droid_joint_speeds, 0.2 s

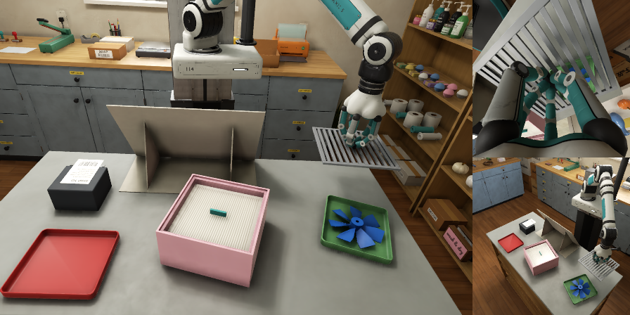R joints -40 45 78 0 56 51, 554 410 187, 0 0 -100, 98 -19 0, 20, tips 0 -24 146, 9 -3 146, 9 12 145, -10 11 145, -10 -3 146. Torso joints 804. Base. Camera 1216 -32 599, -82 13 -56, 13 99 5

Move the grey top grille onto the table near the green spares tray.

[-0.34, 0.11, 0.07, -0.03, -0.18, 0.24, 0.97, 0.000, 0.000, 0.000, 0.000, 0.000, 0.000, 0.000, 0.000, 0.000, 0.000, 0.000, 0.000, 0.000, 0.000, 0.000, 0.000, 0.000, 0.000, 0.00]
